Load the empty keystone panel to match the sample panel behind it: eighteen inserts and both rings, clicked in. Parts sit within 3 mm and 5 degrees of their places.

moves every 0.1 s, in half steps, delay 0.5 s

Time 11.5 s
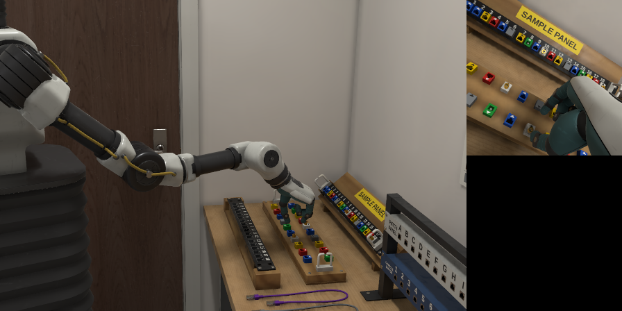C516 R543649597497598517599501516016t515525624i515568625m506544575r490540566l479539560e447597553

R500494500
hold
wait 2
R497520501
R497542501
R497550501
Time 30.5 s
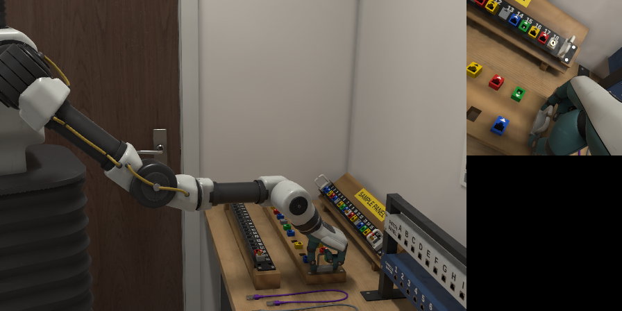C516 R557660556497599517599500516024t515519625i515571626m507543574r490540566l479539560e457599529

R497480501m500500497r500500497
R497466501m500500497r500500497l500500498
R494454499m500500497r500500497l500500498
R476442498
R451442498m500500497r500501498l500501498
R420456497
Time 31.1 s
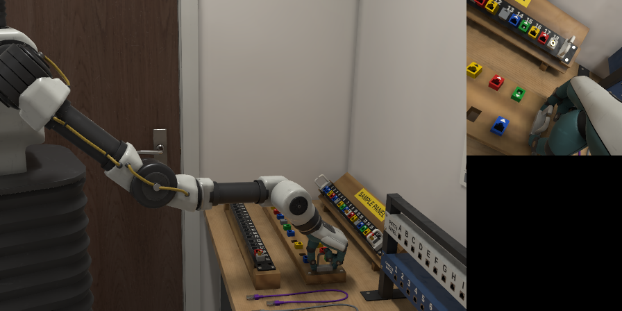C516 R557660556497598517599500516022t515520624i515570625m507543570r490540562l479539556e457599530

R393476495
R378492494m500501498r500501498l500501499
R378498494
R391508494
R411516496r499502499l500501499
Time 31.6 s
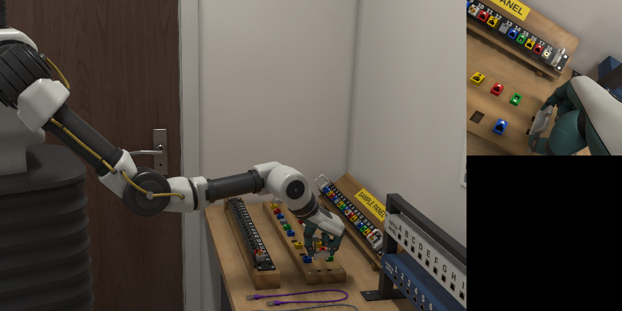C516 R553650556497599517599500516022t515520624i515570625m507544566r490540558l479540553e452604526

R444524498
R475526500
R495518502
hold
hold
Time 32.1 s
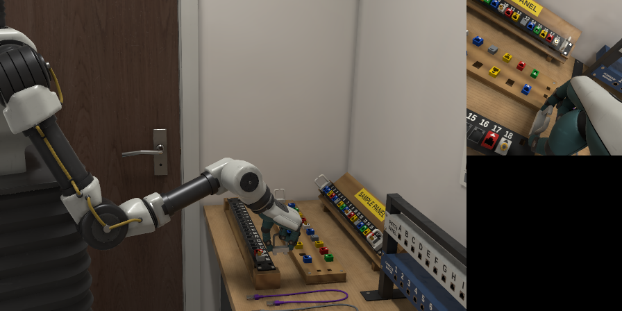C516 R527647554498599517599499515022t515520624i515570625m507545563r490541556l478541551e430618518

hold
hold
R499500502
R502502501502500501500
R502506501
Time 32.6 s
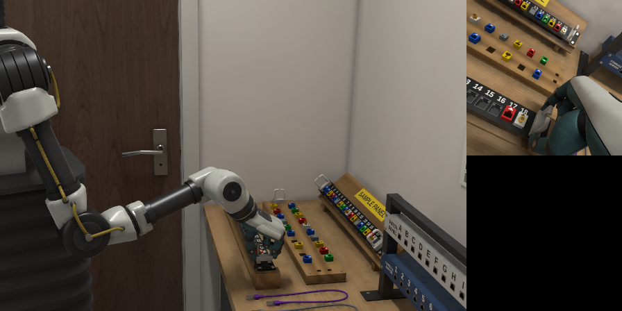C516 R520652554497598517599500516022t515520624i515570625m507545563r490543556l478542551e423621517

R500508500
R497510501
R497506501
R497502501
hold
hold
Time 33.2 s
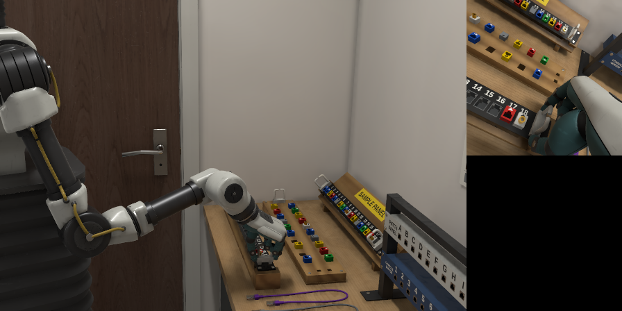C516 R521653554497598518599500516022t515520624i515570625m507545563r490543556l478542551e424620517

hold
Rt501524494i503477493m500500501r500500501l501499501
R497500501t503539486i506463484m500500502
R497502501t505546480i508456477m500500501
R497508501
R497524501t505546480i508456477m500500499r500500499
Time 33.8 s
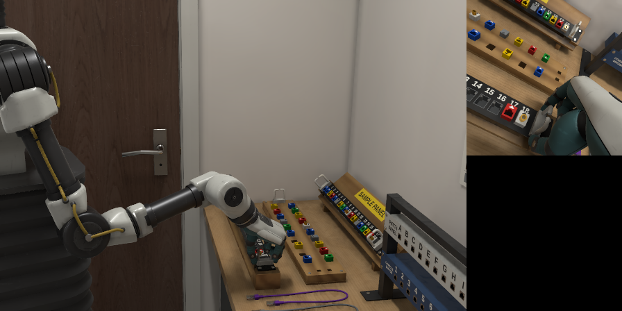C516 R521655554497598518599501516022t515520624i515570625m507545563r490543556l478542551e423621517

R497538501l500501499
R497540501
hold
hold
hold
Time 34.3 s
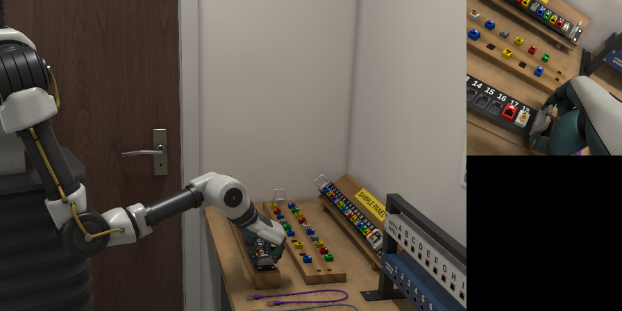C516 R521655554497598518599500516020t515522624i515569625m507545564r490543557l479541552e423621517

R497522501t504540484i506462483m500501499
R496510500t503533489i505469489m500501498r500501499
R497502501t502525494i503477494l500500499
R496494500t501518496i503484496
R496490500t500515497i502487497
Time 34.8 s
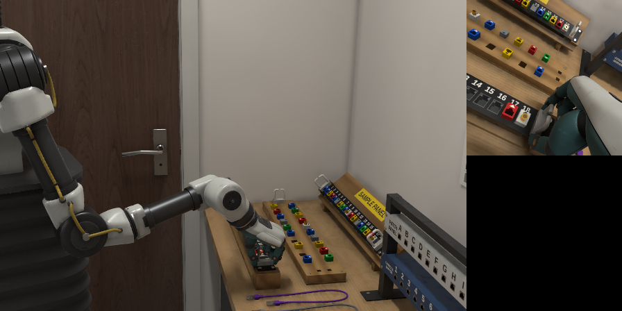C516 R521656554498598519599499516021t516521624i515568624m507544563r490543556l478542551e423620517

R496486500t500513498i501489498m500500501
Rt500511498i500491498l500500501
Rt500510499r500500501
Rt501508499i501491499m500499501l501499501
Rt501507499i502492499m500499502r500499502l501499502
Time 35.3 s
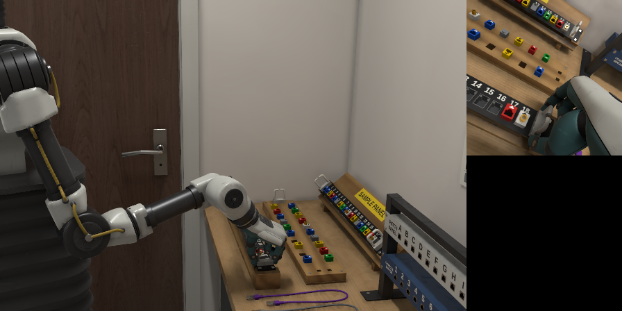C516 R521656554497598518599500516023t515519624i516568625m507545562r490543555l478542550e423621516

Rm500499502r500499502
Rt500503500i500496499m500500501r500500501l500500501
Rt499500500i499500500m500501499r500501499l500501499
Rt500498500i499502500
Rt500496500i500504500
Rt500490499i500511499m500499502r500499501l500499501
Ri500511499m500498506r500498503l501498505
Rt500495500m500498508r500496505l500499503
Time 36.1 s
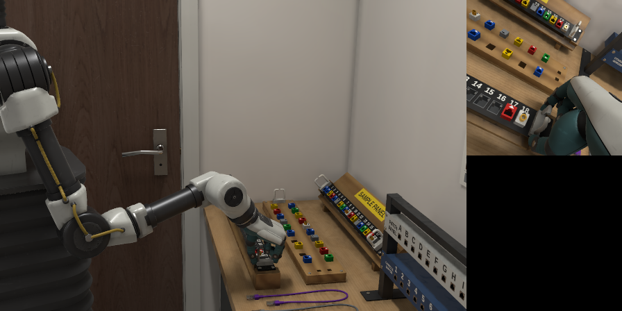C516 R521655554497598518599501516023t515520625i515571626m507544564r490543558l478541552e423621516

Rm500499507r500498506l501498504
Rt500501500m500500505r500500504l501498503
Rr500501503
R499490502r500500502l500500502
R499480502r500500502
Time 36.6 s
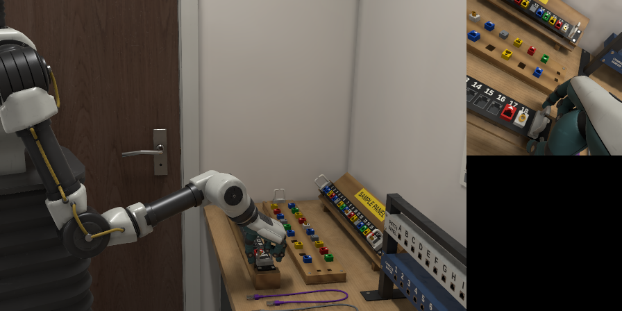C516 R521654554497598518599500516037t515511624i515581625m507544566r490542558l478541553e423621516

R499458502l500500501
R497436501l500500501
R497434501
R497460501
hold
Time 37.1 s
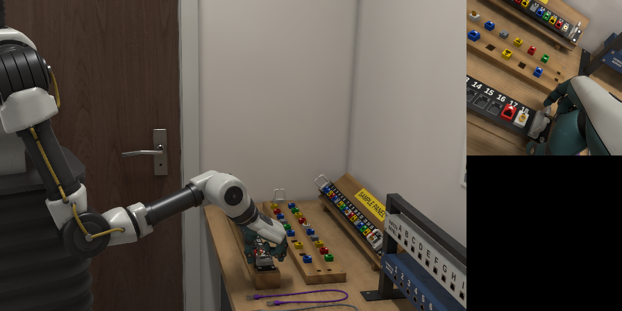C516 R521654554497598518599501516038t515510624i515584625m507543574r490540564l479539558e423621516

hold
R499496502
R494496499
R472496480
R446498457
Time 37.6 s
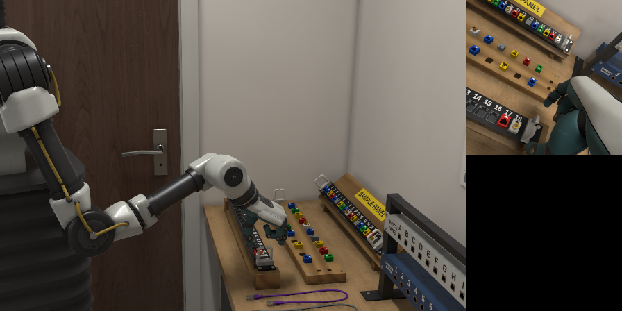C516 R521643554497598518599500516038t515510624i515584625m507543574r490541566l478539559e426620517

R423498437
R412498428
R414498429
R426496440
R453496465
hold
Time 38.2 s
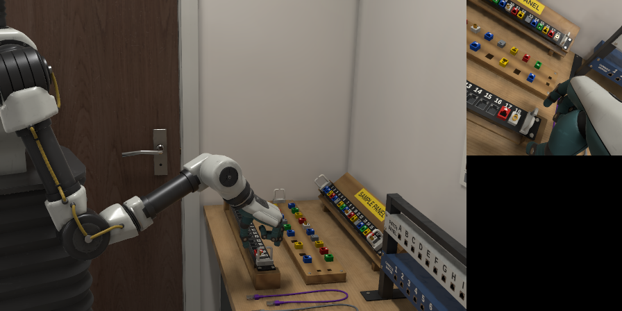C516 R518643552497598518599501516038t515510624i515584625m507543574r490541566l478539559e422621512

hold
hold
hold
hold
hold
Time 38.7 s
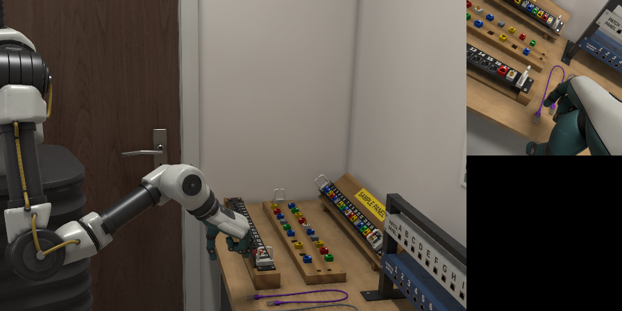C516 R498643535497598518599500516038t515510624i515584625m507543574r490541566l478539559e408619488

R500500500
hold
hold
hold
hold
B501499505
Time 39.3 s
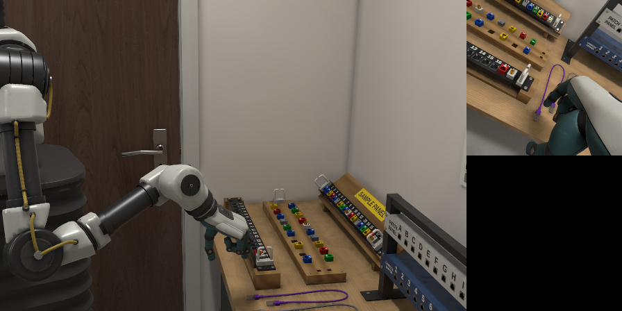C516 R498643535497598518599500516038t515510624i515584625m507543574r490541566l478539559e408619487

B501498513
R501498503 B502497523
B502496532
B503494541
B503493548
B504491556
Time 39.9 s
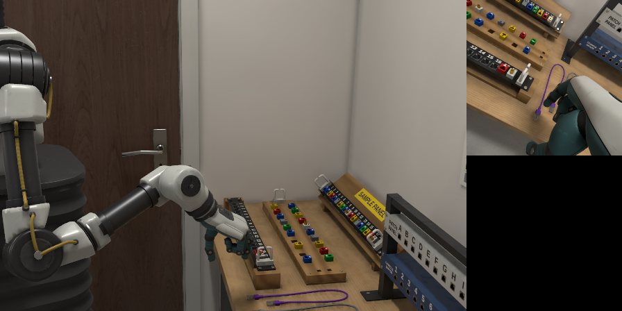C516 R499643536497598518599500516038t515510624i515584625m507543574r490541566l478539559e408619487

B505491563
B505490570
B505490576
B506489579
B506488582
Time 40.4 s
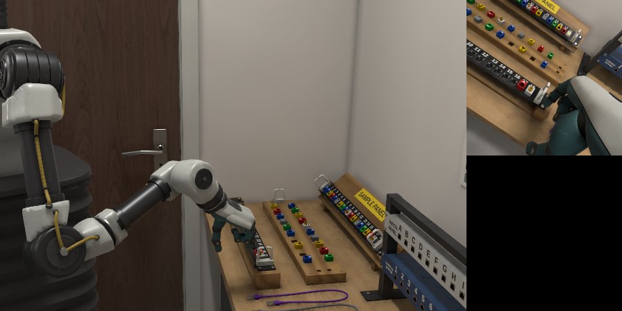C516 R502643550494598517596500528038t515510624i515584625m507543574r490541566l478539559e419619490

B506488583
B506488584
B506488584
B506488582
B506489579
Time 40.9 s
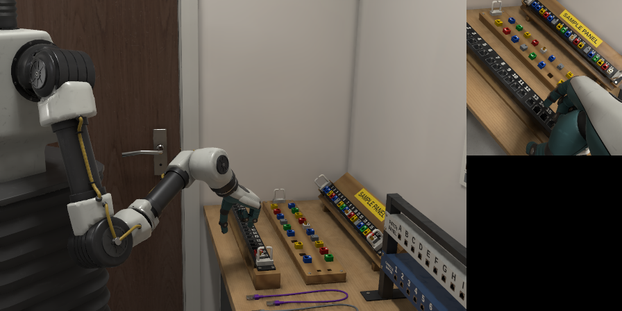C516 R504643580490598515585500552038t515510624i515584625m507543574r490541566l478539559e438619501

B506490576
B505490571
B504490565
B504491559
B504493552
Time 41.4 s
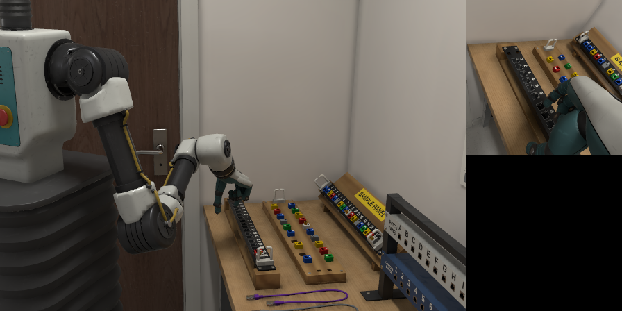C516 R496643614486598512566500575038t515510624i515584625m507543574r490541566l478539559e457619519

B503494544
B502495535
B502496525
B501498515
B500499506
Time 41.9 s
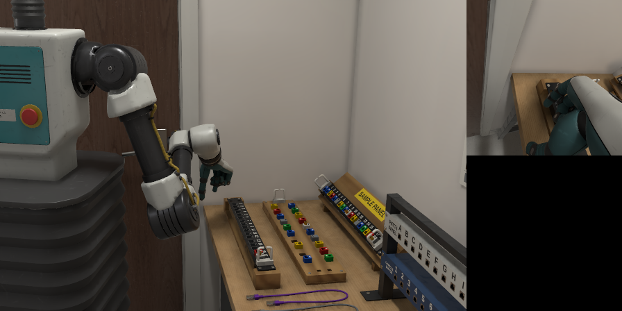C516 R482643640484598508545501589038t515510624i515584625m507543574r490541566l478539559e468619538

hold
hold
R529498498498514499500t500512500i500487500
R561498497496528495500
R591498496494540494500t500511500i500488500
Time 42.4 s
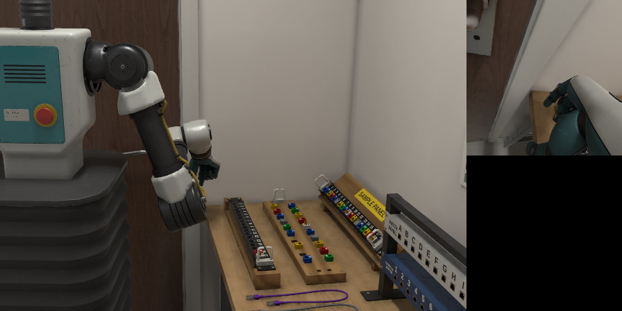C516 R474643650483598506534501594038t515510624i515584625m507543574r490541566l478539559e472619548

R600496496494546494500t500502500
R604496494494548494500t500502500i500497500
R604496494495550493500t500503500
R606496495493550492500t501500500
R605496496492550493500t500504499i501494499m499500499r500500499l501500499
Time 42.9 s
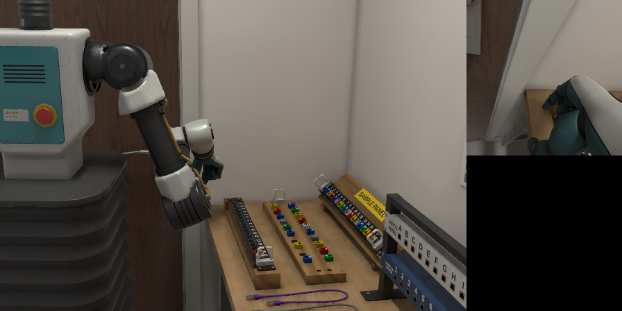C516 R479643650484599506541501591025t515519624i514574625m507543574r490541566l478539559e476618547

R608496496492550493500t500500499i501500500m499500501r500500501l501500500
R608500496492550493500t500504499i501497499m500501500r499500500
R604510494493550492500t501508499i501494499m500500498r500500498l500501498
R594524495493548492500t501511499i501490498m500500497r500500497l500500497
R568546497495544493500m500500497r500500497l501500497
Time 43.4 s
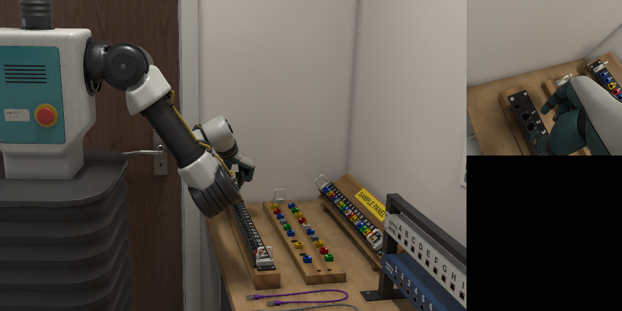C516 R504643648491599506573503568018t515524624i515569625m507543574r490541566l478539559e491609549

R538562498494538494500t499494501i499507501m500500502r500500502l500500502
R512564500496524495500t499491502i498510502m500500502r500500502l500500502
R500552500m500500502r500500502
R496534500m500500502r500500501l500500501
R497520498l500500501
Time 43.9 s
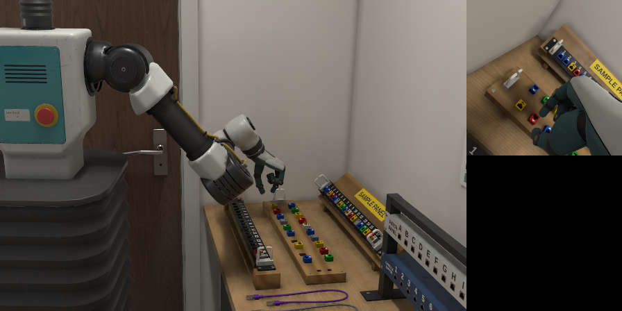C516 R530646647497600502594502533006t516531623i516561624m506543572r490541564l479539557e496605557

R498508499
hold
R497498501
hold
hold
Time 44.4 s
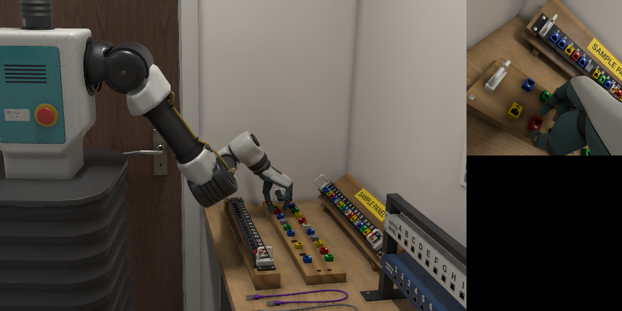C516 R535658647500600500599500516015t515526624i515568625m506543573r490540565l479539558e487611564

hold
hold
R497496498
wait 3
R497496501t500506500i500496500
hold
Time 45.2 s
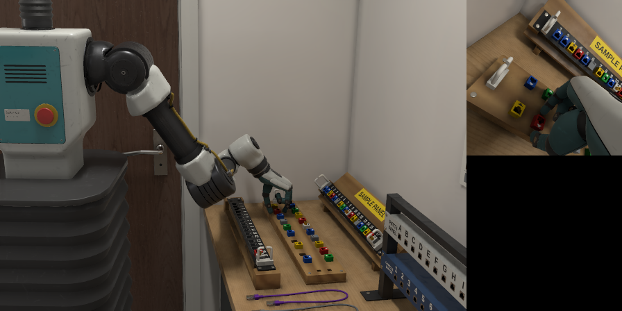C516 R535660647500600500599500516016t515525625i515569625m506543574r490540566l479539559e487611565

Rt500506500i500495500
R499498502t500505500i500495500
Rt500505500i500495500
Rt500501500i500499500
Rt501506498i501496499m500500499
Rt501510496i501492497m500500497r500500497l500501498
Rt502513496i502489496l501500497
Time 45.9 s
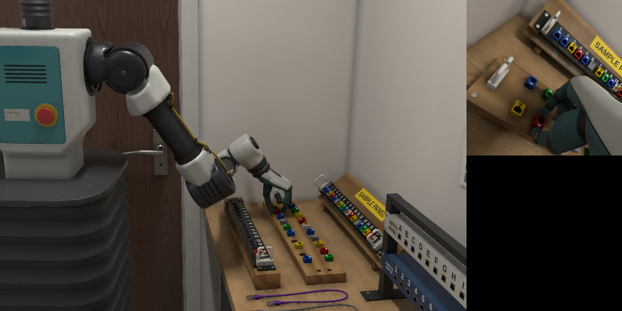C516 R535660647500600500599500516008t515531625i515565625m506543574r490540566l479539559e487611564

R498496499t501512496m500500497r500500497l501501497
R498488499m500500497r500500497l501501498
R498478499m500500497r500500497l500500498
R497460501i501489497m500500497r500500497l500500498
R496448500499498502500
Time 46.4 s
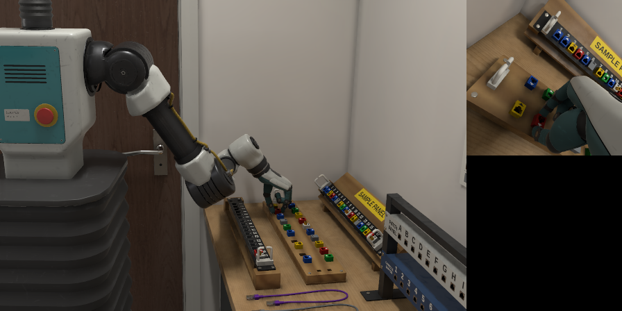C516 R535660647500600500599500516005t515533624i515562625m506543573r490540564l478540558e486611565

R489454491485482510500t501511497m500500497r500501497l500501498
R481470485470460517500
R471480477456438526500m500500497l500501498
R466480474451424530500m500500497r499501498l500501498
R463476472454416534500
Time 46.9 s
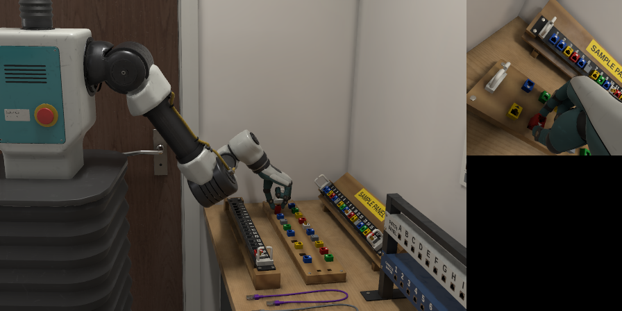C516 R535656647500600500599500516005t515533624i515563625m507544568r490540560l479540554e488610564

R462478474459412537500
R463478475465408538500m500501499r500501499
R465482476471404539500
R466488479479402538500
R467492482485400540500
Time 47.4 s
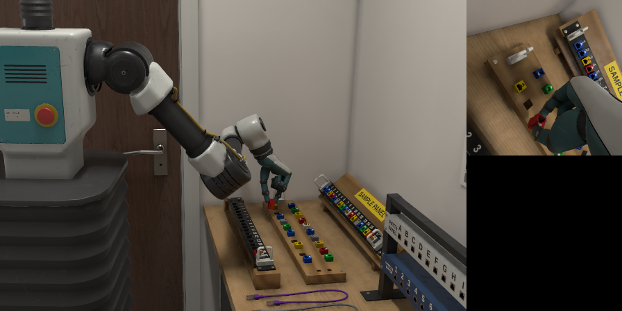C516 R529649641490595469582526551005t515533624i515562625m507544564r490542557l478542551e495605564

R468496487494400540500
R469498490500400541500
R470500492506400542500
R471502495512398544500
R470502501521398544500
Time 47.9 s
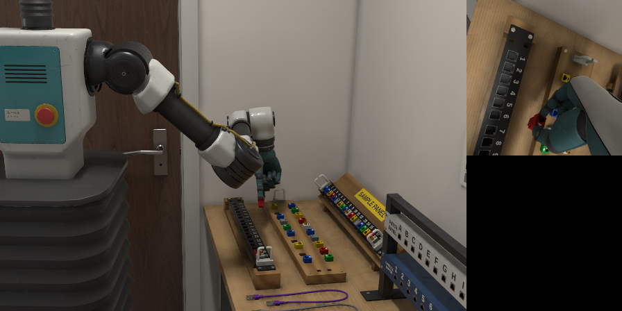C516 R521645635499581441514559580005t515533624i515562625m507545563r490542556l478542551e502598566

R468504505528400545500
R466502508534402546500
R465500510540404547500
R465494513540416543500
R468494512539430537500
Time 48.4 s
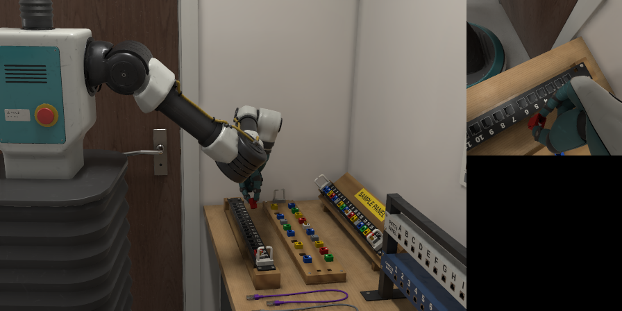C516 R516646633517584449439550562005t515533624i515562625m507545563r490543556l478542551e504595568

R478504506524458523500
R490516501
R497516498502496501500
R498506499
hold
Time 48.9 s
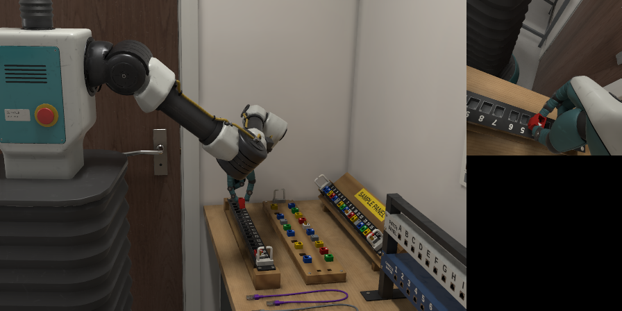C516 R507647637506599492400506498005t515533624i515562625m507545563r490543556l478542551e505594570

hold
R502498501501500503500
R503498504499500506500
R503498504
R499500502
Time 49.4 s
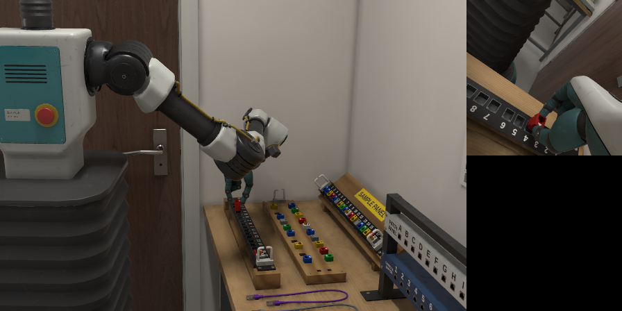C516 R505650638500600500401500484005t515533624i515562625m507545563r490543556l478542551e503595571

R498504499
R497510496
R499518497
R498524499
R497518501
hold
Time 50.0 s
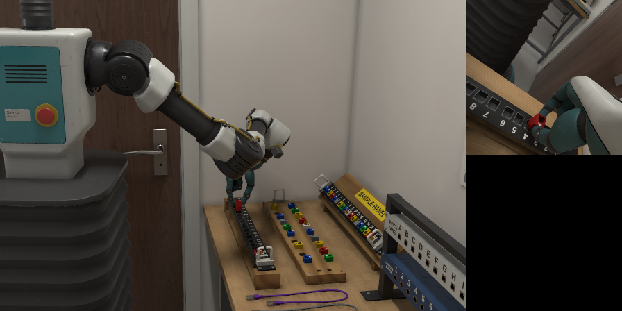C516 R506650639497600499401497484005t515533624i515562625m507545563r490543556l478542551e502595574

hold
hold
Rt501506499i501494499
Rt500501500i500499500
Rt500498500i500502500
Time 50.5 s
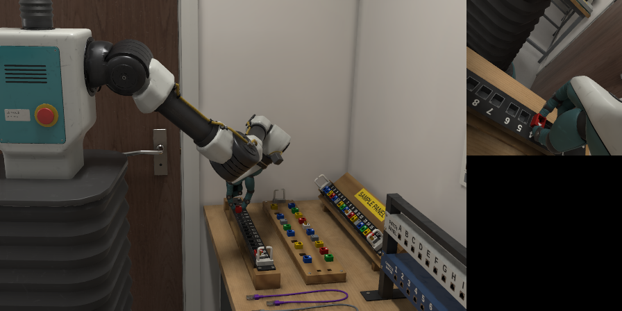C516 R506655639497600499401497484005t515533624i515562625m507545563r490543556l478542551e500597575

Rt500496500i500504500
Rt500493500i500506500m500500502r500499502l500499501
Rm500497504r500498506l501497503
Ri500502500m500498508r500499505l500499504
Rt500499500m500499507r500499503l500499503
R497488498i500499500m500501506r500500502l500501504
R495472497501500498500r500500502
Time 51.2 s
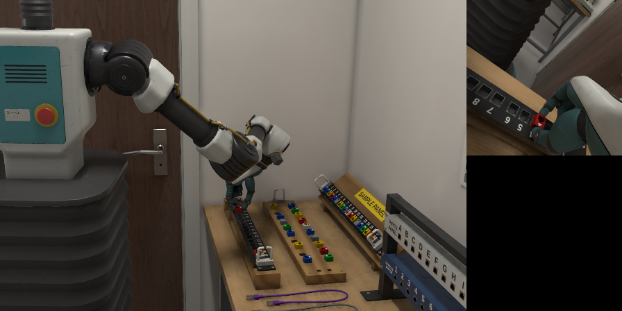C516 R506655639497600499401497484010t515530624i515566626m507545563r490542556l478542551e500597575

R482468495502500497500r500500502
R462480490501500494500m499501502r500500502l500500502
R454496488r500500502
R471506491r500500502
R490516497r500500502l501499501
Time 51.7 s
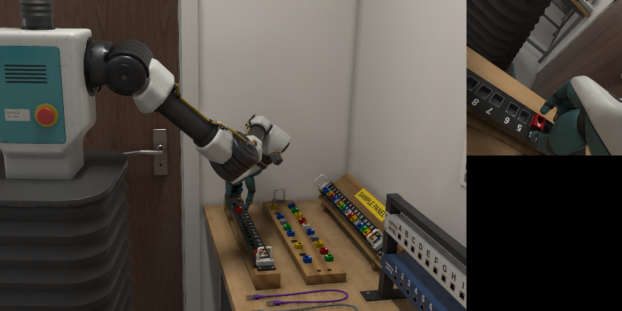C516 R506654639497600499401497484016t515525625i515569626m507543572r490541562l478540556e500597575

R502528501
R503526502
R503520499
Rt499496501
Rt499494502
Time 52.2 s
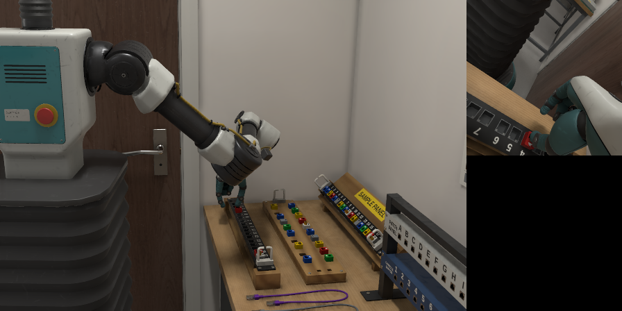C516 R499652637500600500401500484016t515525625i515568626m506544574r490541565l478540559e502598569

Rt498493502
Rt498492502
R497506498
R495494497t497490502
R495480497
R498472499499504502500t498492501
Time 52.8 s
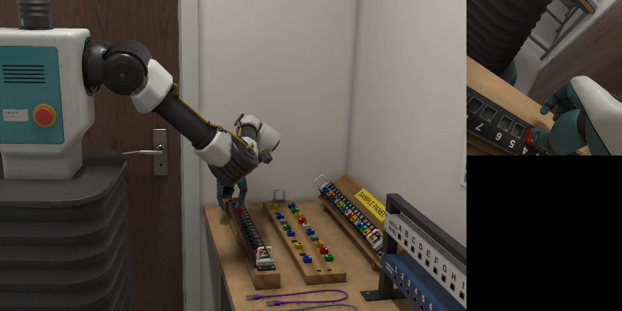C516 R500654638501600501401501484011t516530623i515568626m506544574r490540566l479539560e500599570

R510470506500528500500t499494501
R523476513500554500500t500501500
R539484517500580500500t501504499
R547490522502592501500t502505499
R553494525502598501500t501503499
R554496526502600501500
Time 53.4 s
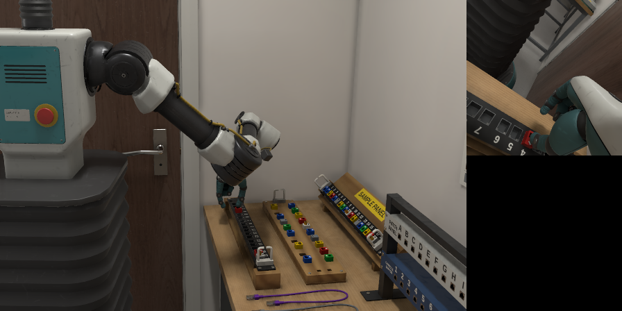C516 R500652637500600500401500485020t514522625i515568626m506544574r490540566l479539560e502597569

R554496526501600498500t500501500
R553496525501596498500
R550496525503592499500
R546498523503588499500
R545498523501586498500
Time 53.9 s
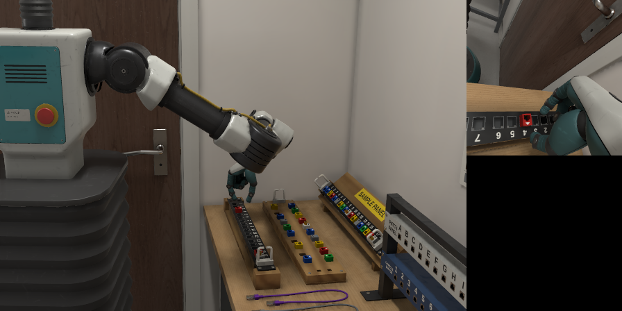C516 R509649642500600499411500545017t515524624i515568626m506544574r490540566l479539560e513585558

R545498523501586498500
R547498522501588498500
R551498524501592498500
R554498526501598498500
R554498526501602498500
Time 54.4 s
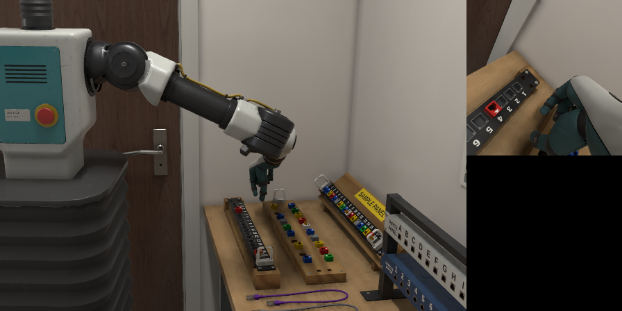C516 R522648647500600500468500595016t515525624i515568626m506544574r490540566l479539560e518576550

R554500526499602497500
R553506525498602499500
R546516523498598499500
R534526517498592499500
R519534511497574496500
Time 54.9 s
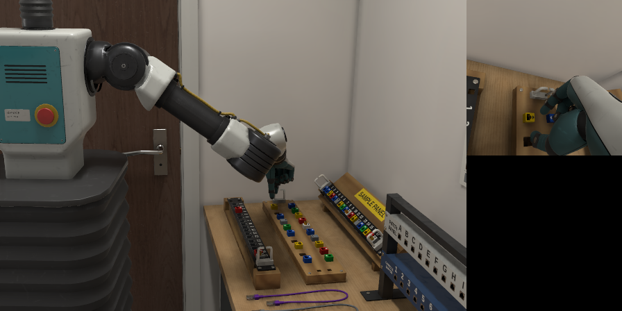C516 R534648653499600500540500592016t515525624i515568626m506544574r490540566l479539560e510591551

R505538503497544496500
R498538499
R497528498
R497518498500500500500
R498506499
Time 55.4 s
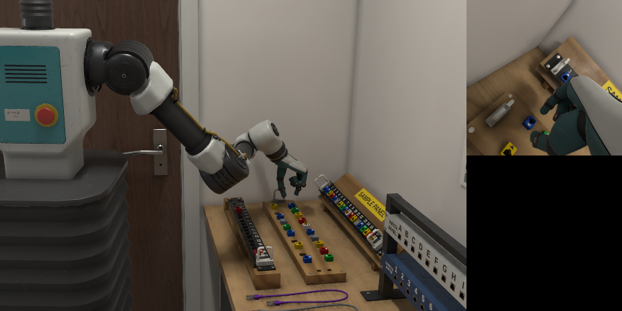C516 R546652658499600501594501534016t515525624i515568626m506544574r490541566l479539560e493604574

hold
hold
Rt500502500i500497500
Rt500505500i500494500
Rt500505500
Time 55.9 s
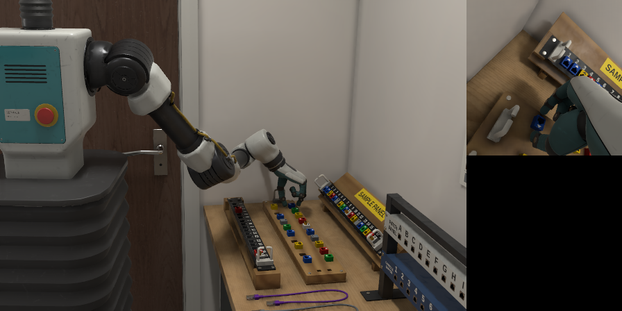C516 R547660659500600500599500516016t515525624i515568626m506544574r490541566l479539560e486606582

Rt500505500i500499499
Rt500504500
Rt500504500
Rt500502499i500498500
Rt500505498i500493499m500499498r500500499l500500499
Rt501509497i501489498m500500497r500500497l500500497
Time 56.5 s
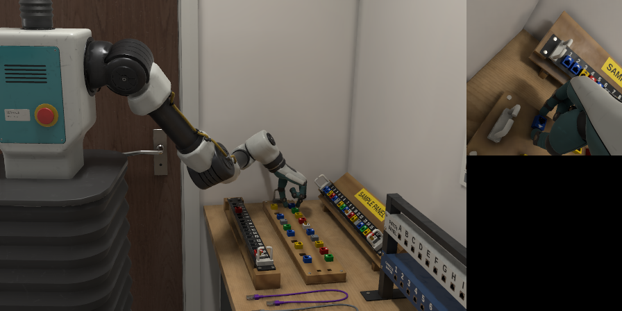C516 R547660659500600500599500516010t515529624i515564626m506544574r490541566l479539560e486606582

Rt501510497i501489497m500500497l501500497
Rt501510497m500500497r500500497
R498490499t501511497m500500497r500500497l501501498
R498482499m500500497l500500498
R498466499m500500497r500500497l500500498
